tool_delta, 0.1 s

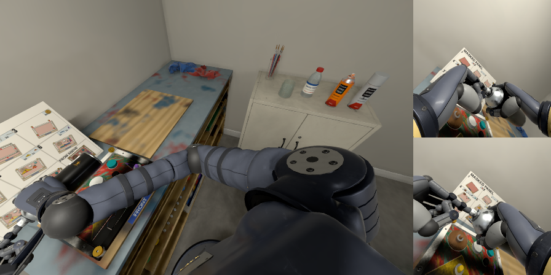R -424 425 128, -42 89 19, -83 -46 32, 32, tips 11 24 122, 19 75 124, 4 65 124, -12 70 121, -28 102 103. L -432 401 63, 0 -9 100, 97 25 2, 0, tips 21 -44 81, 17 -51 125, 6 -43 75, -10 -40 66, -22 -39 60. Base. Head -40 49. Camera 1498, 0 75 66, 100 0 0

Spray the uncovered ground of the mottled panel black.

R497503500500499498485t506526493i501485498m501496498r500497499l500500500 L498502518499499500500t501500500i499496500m500500500r500500500l500500500 B500500500 E499500
